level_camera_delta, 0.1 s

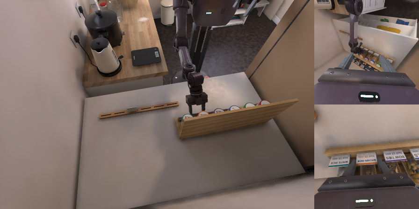R 200 803 390, 12 82 -56, 98 -2 18, 61. L 412 450 807, -47 76 -45, 84 54 5, 80. Base. Camera 862, -4 87 50, 100 4 0

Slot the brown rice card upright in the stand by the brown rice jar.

R502503497504500503495 L500500500500500500500 B500500500
